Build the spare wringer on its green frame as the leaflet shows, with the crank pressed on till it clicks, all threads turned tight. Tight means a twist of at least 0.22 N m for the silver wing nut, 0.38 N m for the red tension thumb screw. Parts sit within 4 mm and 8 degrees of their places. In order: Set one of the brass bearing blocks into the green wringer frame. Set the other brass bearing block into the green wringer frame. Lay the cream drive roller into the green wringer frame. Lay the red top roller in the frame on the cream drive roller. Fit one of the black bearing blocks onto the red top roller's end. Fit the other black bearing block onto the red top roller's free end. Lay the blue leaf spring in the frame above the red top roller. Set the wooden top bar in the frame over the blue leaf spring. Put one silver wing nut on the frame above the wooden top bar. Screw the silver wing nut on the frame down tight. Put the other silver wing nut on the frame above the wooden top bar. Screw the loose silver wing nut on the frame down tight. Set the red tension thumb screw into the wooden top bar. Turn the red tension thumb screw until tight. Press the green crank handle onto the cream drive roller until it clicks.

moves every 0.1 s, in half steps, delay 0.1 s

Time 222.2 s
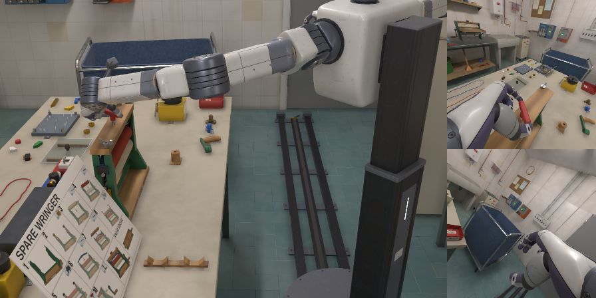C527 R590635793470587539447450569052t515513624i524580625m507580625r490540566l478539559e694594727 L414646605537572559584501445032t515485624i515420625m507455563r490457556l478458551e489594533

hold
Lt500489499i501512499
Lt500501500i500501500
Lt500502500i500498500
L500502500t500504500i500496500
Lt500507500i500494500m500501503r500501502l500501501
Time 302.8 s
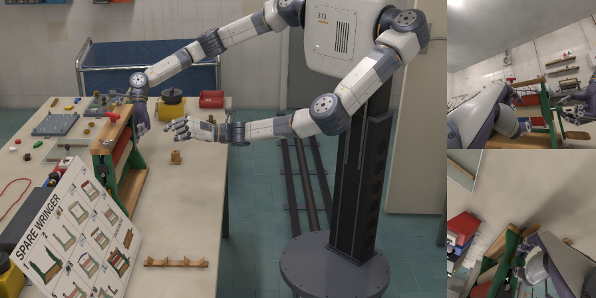C527 R415688656496508400507599507018t515527624i524559625m506562625r490543556l478542551e486629735 L455677633413545518549579538025t515481624i515425626m506457574r490460566l478461560e574645594

hold
hold
R502500501t501515496i498493498m499492497
R501500498t500499500i500499500m500499500
Rt500498500i500502500m500502500
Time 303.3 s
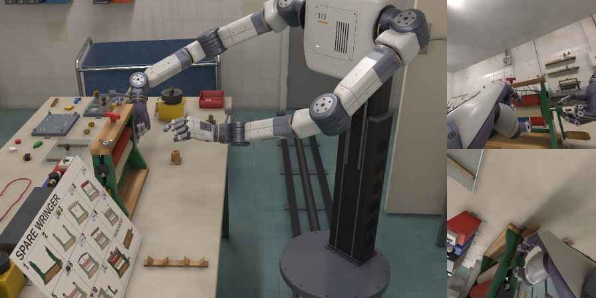C527 R415688656497507400507600507019t515527624i524560625m506562625r490543556l478542551e487629735 L455677633413545518549579538025t515481624i515425626m506457574r490460566l478461560e574645594

Rt500496500i500504500m500504500
Rt500492500i500513500m500511500r500499502l500499501
R501500503t500491500i500515500m500512500r501497503l501497503
R501498521t500496500i499513500m500508500r500498506l501498505
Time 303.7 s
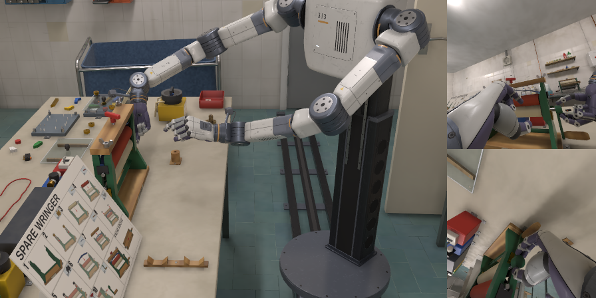C527 R415688656496507400507600507029t515522624i524565625m506567625r490542556l478541551e487629735 L455677633413545519549579538025t515481624i515425626m506457574r490460566l478461560e574645595

R501496541i499504500r500499504
R507494560l500500502
R516486569i500498500r500500502l500500502
R537468560r500500502
